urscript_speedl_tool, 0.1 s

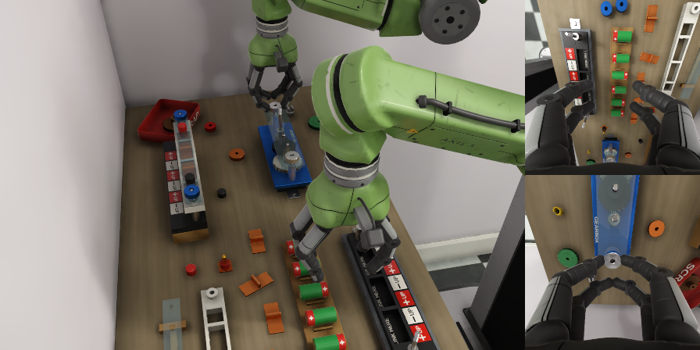R 4 593 912, -1 100 0, -97 0 -23, 19, tips 18 -17 147, 18 18 147, -18 6 142, -18 -6 143. L 86 533 441, 0 100 0, -99 0 -17, 55, tips 18 36 146, 18 -36 146, -18 -36 147, -18 36 146. Base. Camera 683, -2 66 75, 100 3 0

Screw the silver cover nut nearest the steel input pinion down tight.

speedl(in_tool([-0.001, -0.031, 0.009, -0.01, 0.08, 1.84]), a=5) # right
rq_move(247) # right
set_thumb([0.000, -0.010, 0.010]) # right
set_index([0.000, 0.011, 0.010]) # right
set_middle([0.000, 0.010, 0.010]) # right
set_ring([0.000, -0.010, 0.010]) # right
speedl(in_tool([0.000, 0.000, 0.000, 0.00, 0.00, 0.00]), a=5) # left
rq_move(142) # left
set_thumb([0.000, 0.000, 0.000]) # left
set_index([0.000, 0.000, 0.000]) # left
set_middle([0.000, 0.000, 0.000]) # left
set_ring([0.000, 0.000, 0.000]) # left
set_base([0.000, 0.000, 0.00])
